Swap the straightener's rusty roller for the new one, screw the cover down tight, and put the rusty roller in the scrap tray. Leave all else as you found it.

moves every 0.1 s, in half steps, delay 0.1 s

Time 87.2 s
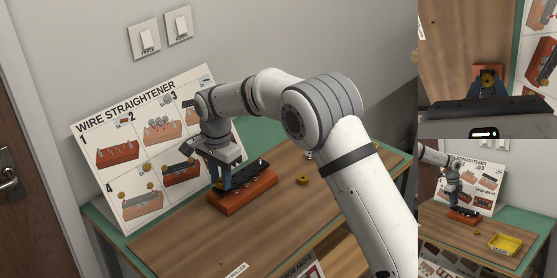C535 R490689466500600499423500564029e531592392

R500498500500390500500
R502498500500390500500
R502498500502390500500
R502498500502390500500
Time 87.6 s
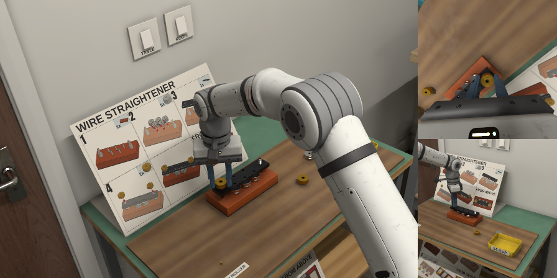C535 R490688466500600499401500489029e531592392

R502498500502390500500
R502498500500390500500
R502498500500390498500
R502498500502390498500
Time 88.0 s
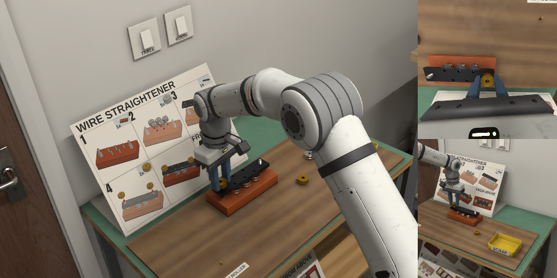C535 R490688466500600499439499421029e531592392

R502498500502390500500
R500498500502390500500
R500498500502390500500
R500498500502390500500
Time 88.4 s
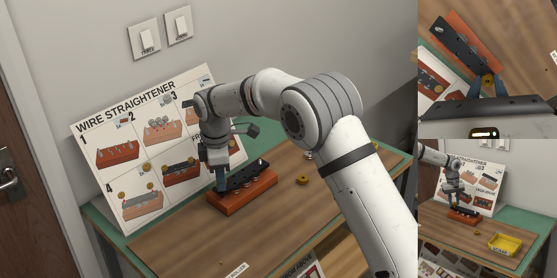C535 R490688466500600500515500401029e531592392

R500498500502390500500
R500498500502390500500
R500498500502390500500
R500500500500390500500
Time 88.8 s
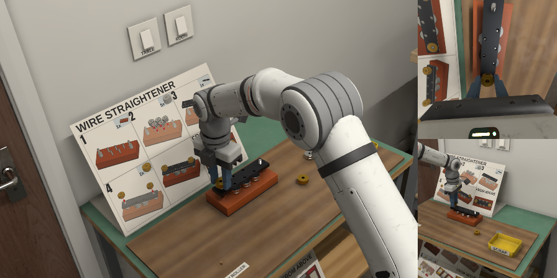C535 R490688467500600500582500443029e531592392

R500498500500414500500
R502492502500458500500
R502490500500488500500
R500494500
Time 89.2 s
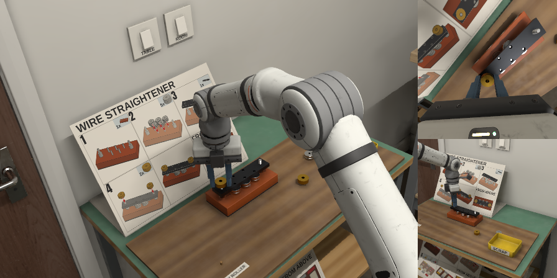C535 R490688467500600500600500498029e531592392

hold
hold
hold
R500482498
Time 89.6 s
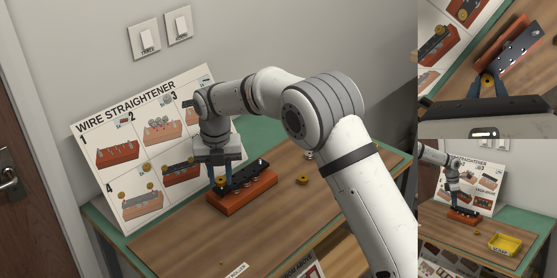C535 R490687467500600500600500499029e531591392

R497466494500508500500
R490470479500540500500
R482486466500576500500
R478496458500596500500
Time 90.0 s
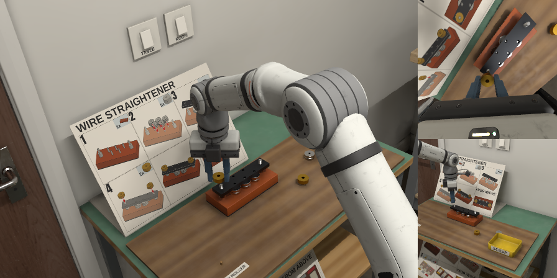C535 R488682464500600500598500479029e532589390

R475500454500602500500
R478506458500604500500
R478516462498600500500
R483544470498572502500
